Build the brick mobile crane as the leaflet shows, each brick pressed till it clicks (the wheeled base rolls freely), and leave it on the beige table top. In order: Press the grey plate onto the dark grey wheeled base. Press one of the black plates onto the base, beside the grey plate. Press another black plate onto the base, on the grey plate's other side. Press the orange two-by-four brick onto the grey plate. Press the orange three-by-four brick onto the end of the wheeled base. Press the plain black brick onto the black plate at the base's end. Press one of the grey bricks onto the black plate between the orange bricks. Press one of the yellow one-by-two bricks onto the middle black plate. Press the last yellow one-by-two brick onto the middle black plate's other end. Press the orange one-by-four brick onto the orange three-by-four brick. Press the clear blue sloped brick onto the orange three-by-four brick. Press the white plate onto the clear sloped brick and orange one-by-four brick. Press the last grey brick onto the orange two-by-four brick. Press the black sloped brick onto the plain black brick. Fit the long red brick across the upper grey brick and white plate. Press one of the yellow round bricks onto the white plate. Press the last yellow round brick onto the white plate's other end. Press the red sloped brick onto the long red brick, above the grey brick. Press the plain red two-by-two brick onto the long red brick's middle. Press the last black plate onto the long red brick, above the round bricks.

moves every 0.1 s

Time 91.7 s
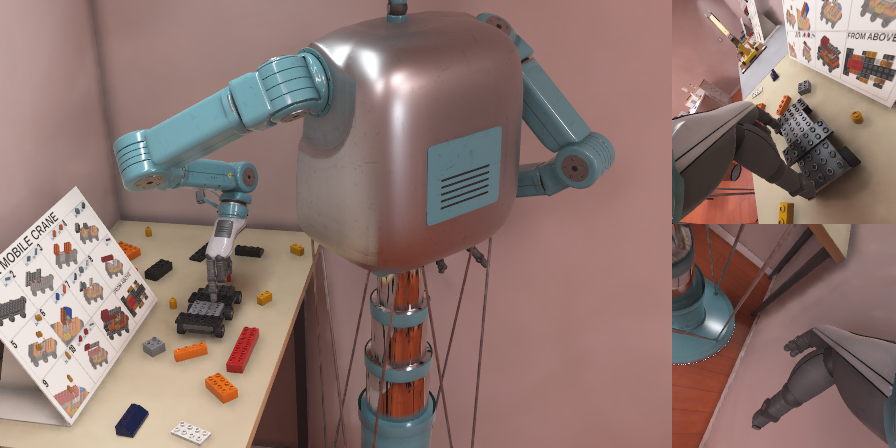C527 R573751684541591495422537551096t515488623i521606624m504606625e621664634 L438730632500600500518500598069t516510624i515396624m506457574e411650605

hold
hold
Le498494506
Le495486514
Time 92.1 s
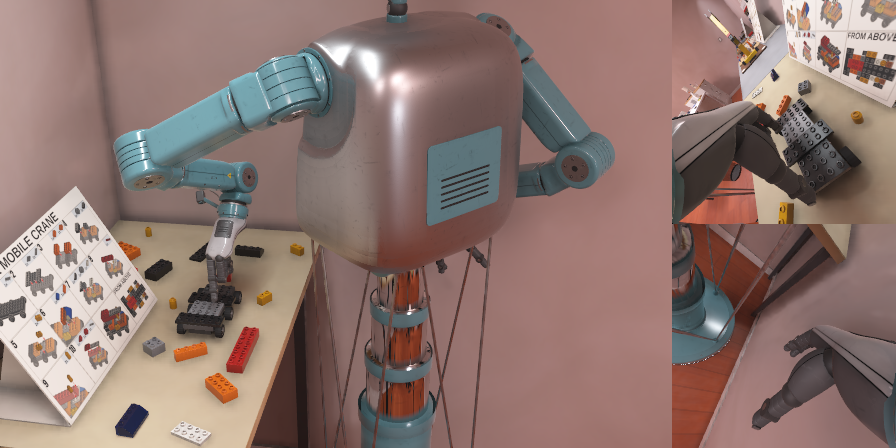C527 R573751684541591495422537551096t515488623i521606624m504606625e621664634 L438730632500600500518500598070t515512623i515399625m506457574e411649606

Le494481519
L500500500e496479521
Le497478522
Le499478523
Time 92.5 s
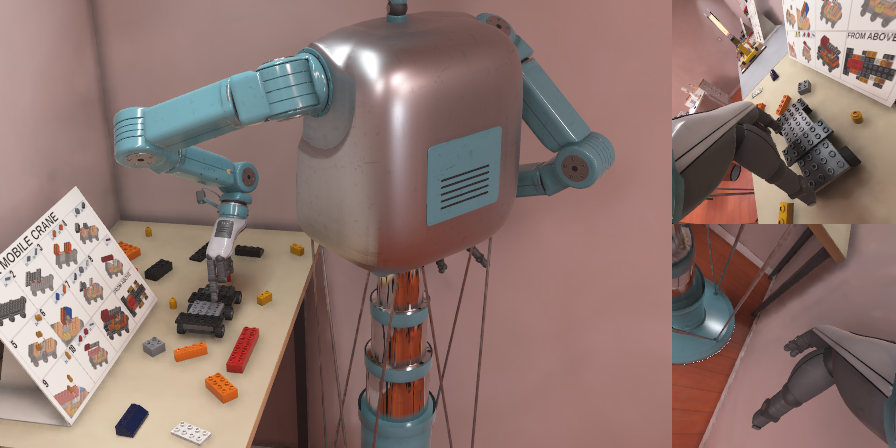C527 R573751684541591495422538551096t515488623i521606624m504606625e621664634 L438730632500600501518499598070t515512623i515399625m506457574e409641614

Le501479524
R500500500 Le503478525
Le504481523
hold
